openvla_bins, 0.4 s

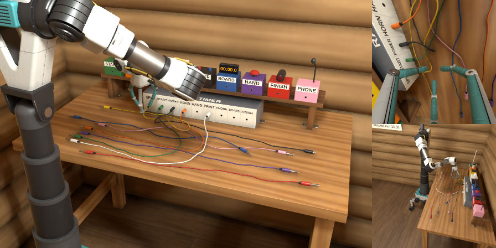R -182 -75 1782, 0 67 74, -89 34 -31, 40, tips 0 -27 199, 23 13 199, -22 13 200. Base. Camera 856, -1 -88 -47

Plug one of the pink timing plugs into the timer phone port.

80 130 122 118 80 99 58 128 128 128 128 128 128 128 128 128 128 128 128
